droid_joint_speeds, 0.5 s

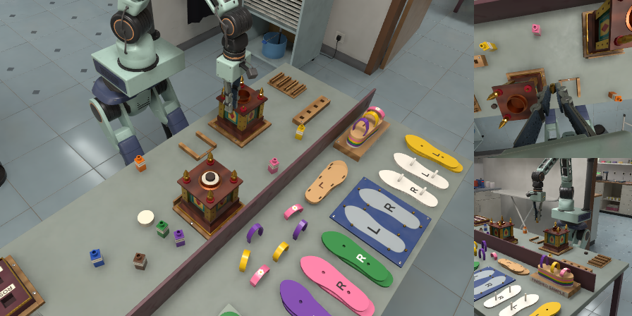R joints -24 16 -19 113 6 52 -6, 449 54 999, 0 0 -100, 13 -99 0, 15. Torso joints 355. Base. Camera 1031 -617 1746, -41 52 -75, 73 68 6

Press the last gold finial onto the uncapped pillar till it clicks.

[-0.32, 0.05, 0.03, -0.02, 0.01, -0.02, 0.34, 1.00, 0.000, 0.000, 0.000, 0.000]
